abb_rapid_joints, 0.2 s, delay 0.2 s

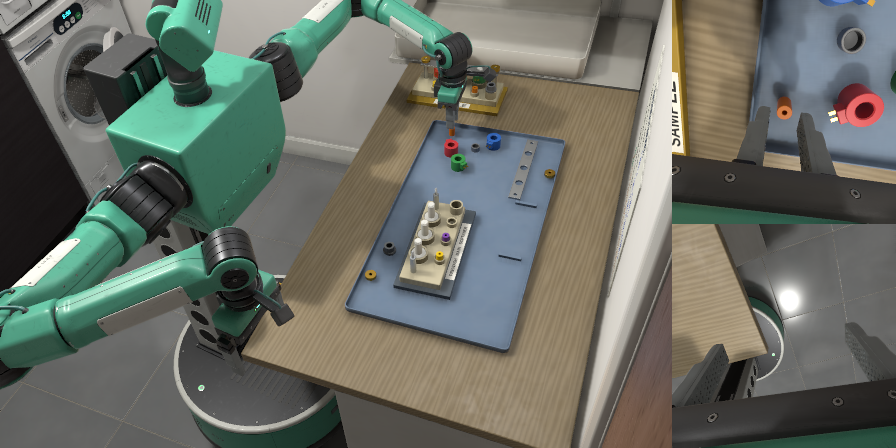R joints 140 71 -120 120 -68 98 -134, 440 -371 246, 0 0 -100, 0 -100 0, 110. L joints 103 94 -106 119 -92 87 -147, 412 511 52, 0 0 -100, 14 -99 1, 26. Torso joints 578. Base. Camera 956 -796 1161, -42 56 -72, 86 49 -12
T_ROB_R: MoveAbsJ [140.0,71.0,-119.8,119.8,-68.0,98.3,-133.8], vmax, fine, tool0;
T_ROB_R: g_MoveTo 110.0;
T_ROB_L: MoveAbsJ [102.5,93.6,-106.2,118.5,-92.4,86.7,-147.0], vmax, fine, tool0;
T_ROB_L: g_MoveTo 26.3;
Set_torso [578.1];
Set_base [0.0,0.0,0.0];

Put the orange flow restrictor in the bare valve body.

T_ROB_L: MoveAbsJ [102.1,93.5,-106.4,118.7,-92.7,86.1,-146.8], vmax, fine, tool0;
Set_base [0.0,0.1,0.0];
